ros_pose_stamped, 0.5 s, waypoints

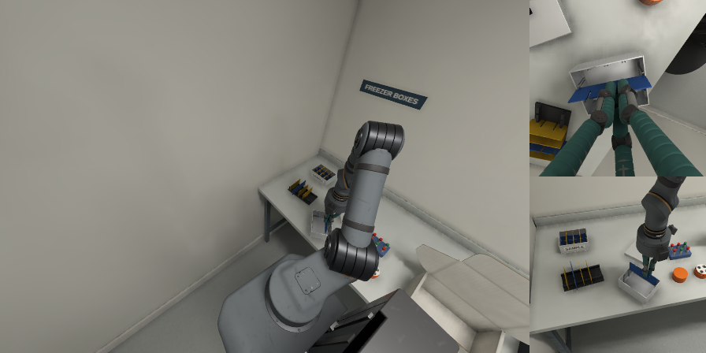R 223 -382 99, 0 0 -100, -95 30 0, 6. Base. Camera 8 125 862, 59 -38 -71, -54 -84 0
pose: {position: {x: 0.2229, y: -0.3821, z: 0.0989}, orientation: {x: 0.592, y: -0.806, z: 0.001, w: 0.001}}
gripper: {position: 0.0056}
base: {forward: 0.0000, left: 0.0000, turn_left: 0.000}

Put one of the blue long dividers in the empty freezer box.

pose: {position: {x: 0.2232, y: -0.3829, z: 0.0549}, orientation: {x: 0.592, y: -0.806, z: 0.002, w: 0.001}}
gripper: {position: 0.0000}
